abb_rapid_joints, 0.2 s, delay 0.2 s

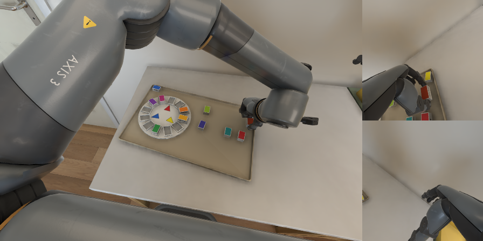R joints 2 88 21 118 81 -78 28, 518 -419 1025, 0 0 -100, 100 0 0, 96, tips 17 -13 122, 29 106 123, 6 107 125, -18 107 121. L joints 117 10 -104 82 -99 66 -73, 471 -177 824, 1 -1 -100, -99 -11 0, 17, tips 17 -23 123, 26 -69 125, 6 -44 71, -13 -40 63. Torso joints 533. Camera 121 11 1276, 57 10 -82, 17 -99 0
T_ROB_R: MoveAbsJ [1.7,88.0,21.0,117.9,81.3,-78.2,28.3], vmax, fine, tool0;
T_ROB_R: g_MoveTo 96.0;
T_ROB_R: Set_thumb [16.9,-12.7,121.9];
T_ROB_R: Set_index [29.1,106.0,123.5];
T_ROB_R: Set_middle [5.6,107.0,124.6];
T_ROB_R: Set_ring [-18.0,106.8,121.1];
T_ROB_L: MoveAbsJ [117.2,10.3,-103.9,82.2,-99.3,65.9,-72.9], vmax, fine, tool0;
T_ROB_L: g_MoveTo 16.8;
T_ROB_L: Set_thumb [16.8,-23.3,123.2];
T_ROB_L: Set_index [25.5,-69.2,124.5];
T_ROB_L: Set_middle [5.6,-44.0,70.8];
T_ROB_L: Set_ring [-13.2,-40.3,62.8];
Set_torso [532.5];

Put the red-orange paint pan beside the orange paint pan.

T_ROB_R: MoveAbsJ [1.6,87.9,21.1,117.9,81.3,-78.3,28.3], vmax, fine, tool0;
T_ROB_L: MoveAbsJ [117.8,28.8,-107.4,98.9,-105.2,56.0,-81.1], vmax, fine, tool0;
T_ROB_L: g_MoveTo 1.8;
T_ROB_L: Set_thumb [17.9,-28.7,122.4];
T_ROB_L: Set_index [25.6,-64.4,123.5];
T_ROB_L: Set_middle [5.6,-44.0,66.8];
T_ROB_L: Set_ring [-13.2,-41.3,60.0];
